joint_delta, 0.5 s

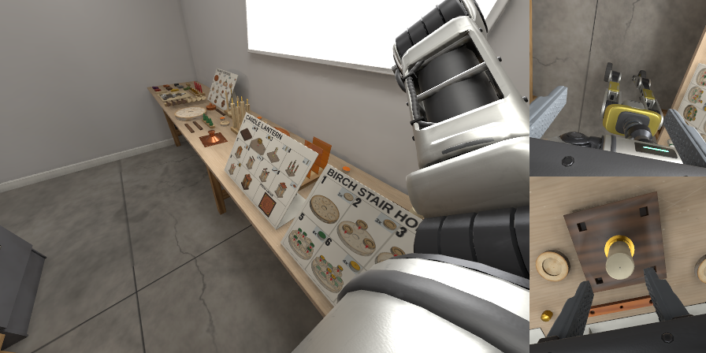R joints 124 41 105 92 61 54 -30, 128 -651 987, 0 -1 -100, -100 -1 0, 58. L joints 156 32 -105 85 145 -115 59, 306 152 1407, 0 0 -100, 0 -100 0, 110. Torso joints 487. Base. Head -35 40. Camera 110 -49 1370, 63 -44 -64, -57 -82 0

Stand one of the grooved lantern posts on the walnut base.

R522341432520462625608500 L500500500500500500500500 B500500500
